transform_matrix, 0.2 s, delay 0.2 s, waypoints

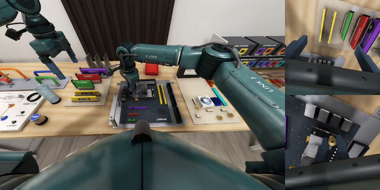R 477 64 46, 0 0 -100, 80 60 0, 18. L 460 317 192, 0 0 -100, 100 3 0, 110. Base. Head 0 50. Camera 106 0 428, 64 0 -77, 0 -100 0
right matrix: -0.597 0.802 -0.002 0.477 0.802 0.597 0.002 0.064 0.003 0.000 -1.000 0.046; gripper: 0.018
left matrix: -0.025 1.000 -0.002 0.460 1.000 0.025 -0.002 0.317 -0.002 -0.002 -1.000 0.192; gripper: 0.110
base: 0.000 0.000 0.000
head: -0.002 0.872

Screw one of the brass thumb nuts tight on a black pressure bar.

right matrix: 0.227 0.974 0.001 0.477 0.974 -0.227 0.003 0.065 0.003 0.000 -1.000 0.046; gripper: 0.012
left matrix: -0.025 1.000 -0.002 0.461 1.000 0.025 -0.002 0.318 -0.002 -0.002 -1.000 0.191
